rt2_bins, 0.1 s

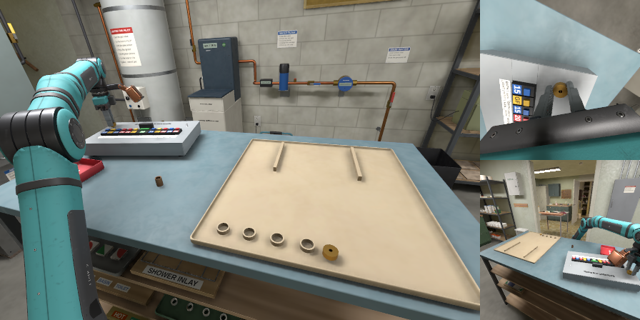R 542 776 971, 0 0 -100, 54 84 0, 27. Base. Camera 191 -280 1268, 66 57 -49, 63 -78 -6

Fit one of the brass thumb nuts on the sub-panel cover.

0 129 128 128 127 129 86 255 128 128 128
